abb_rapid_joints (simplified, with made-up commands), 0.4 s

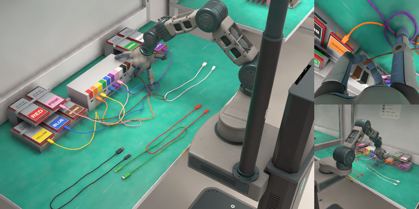R joints 84 -89 41 89 3 24 -87, 632 -126 57, 44 0 -90, -1 100 0, 8, tips 0 -12 156, 108 0 151, 0 15 158, -106 0 151. Torso joints 561. Base. Camera -369 1107 1201, 44 -62 -64, -82 -58 0
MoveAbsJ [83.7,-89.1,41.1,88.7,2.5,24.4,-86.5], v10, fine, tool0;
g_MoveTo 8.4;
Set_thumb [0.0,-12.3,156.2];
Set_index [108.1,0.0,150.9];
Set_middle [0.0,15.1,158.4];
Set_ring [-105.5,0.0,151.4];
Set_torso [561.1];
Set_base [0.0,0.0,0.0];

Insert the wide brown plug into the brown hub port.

MoveAbsJ [82.0,-87.3,42.4,86.6,2.5,25.4,-86.6], v30, fine, tool0;
g_MoveTo 0.0;
Set_thumb [0.0,18.3,133.7];
Set_index [108.9,0.0,150.6];
Set_middle [0.0,-32.2,116.4];
Set_ring [-98.7,0.0,155.0];
Set_base [-0.2,0.0,0.0];
